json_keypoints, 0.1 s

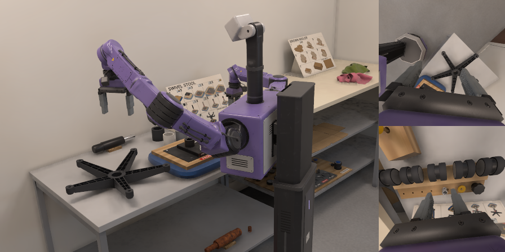R 447 -678 831, 4 1 -100, 26 96 2, 44. L 440 344 1134, 0 0 -100, 98 17 0, 94. Base. Camera -543 1492 1600, 48 -81 -34, -87 -49 -6
{"right": {"points": [442.3, -678.7, 950.8, 439.0, -709.0, 830.4, 455.8, -647.2, 831.5]}, "left": {"points": [439.4, 344.0, 1253.8, 496.0, 354.0, 1134.1, 383.7, 334.3, 1133.6]}, "base": [0.0, 0.0, 0.000]}

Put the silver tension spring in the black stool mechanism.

{"right": {"points": [479.5, -680.8, 901.1, 469.4, -711.2, 781.1, 490.5, -650.7, 781.1]}, "left": {"points": [439.5, 344.1, 1253.8, 496.0, 354.1, 1134.0, 383.7, 334.4, 1133.6]}}
